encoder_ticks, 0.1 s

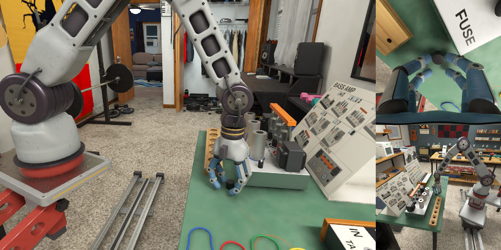R joints 66 37 114 0 30 33, 498 -459 21, 0 1 -100, -15 -99 0, 26, tips 18 -21 147, 18 21 147, -18 23 147, -18 -22 147. Torso joints 385. Camera -29 -609 391, 83 44 -34, 47 -88 1
2796,2467,3343,2048,2385,2419,26,18,-21,147,18,21,147,-18,23,147,-18,-22,147,385

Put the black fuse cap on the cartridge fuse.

2796,2467,3343,2048,2385,2419,17,18,-16,147,18,16,147,-18,17,147,-18,-16,147,385
